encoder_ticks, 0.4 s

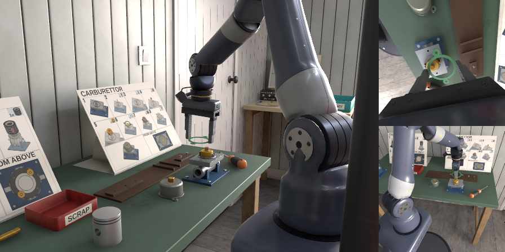R joints 20 30 90 0 56 -121, 483 -153 127, 6 -2 -100, 98 18 6, 69. Torso joints 480. Base. Camera -160 664 382, 63 -75 -21, -77 -64 0
2275,2395,3067,2049,2687,676,69,480,0,0,2048

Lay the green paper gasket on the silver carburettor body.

2295,2387,3104,2048,2687,656,67,480,0,0,2048
